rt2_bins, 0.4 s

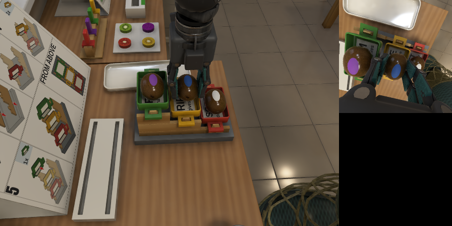R 606 -154 909, -1 1 -100, -98 -21 0, 46. Base. Camera 594 229 1339, 7 -57 -82, -99 -15 2

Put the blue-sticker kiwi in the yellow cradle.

0 128 128 120 128 128 128 157 128 128 128
